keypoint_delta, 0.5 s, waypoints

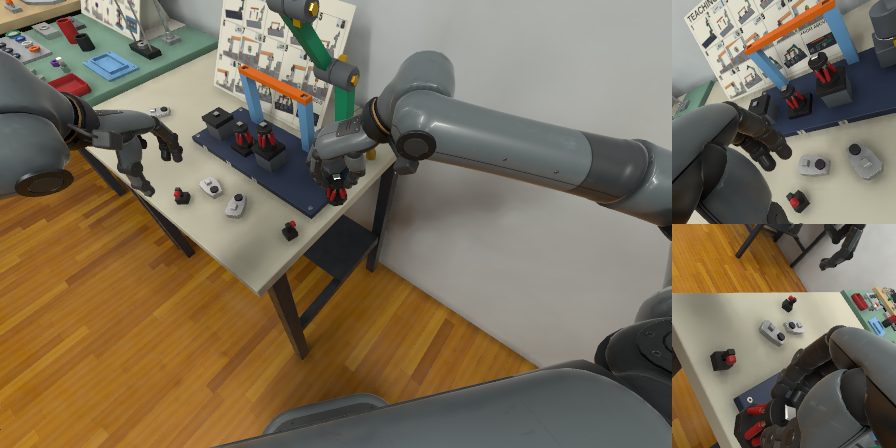R 1 402 386, -1 99 13, -98 -4 20, 24, tips 17 26 123, 25 66 124, 6 68 125, -14 43 56. L -293 359 367, -1 100 0, -15 0 -99, 63, tips 17 -7 123, 27 -86 125, 6 -86 124, -13 -40 67. Base. Head -11 54. Camera 523, 0 81 58, 100 0 0

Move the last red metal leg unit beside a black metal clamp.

R377507450474500510503501484t505536485i499482494m500481492r500499501 L500501501500499494501501503t500500500i500500500m500500500r500500500 B500500500
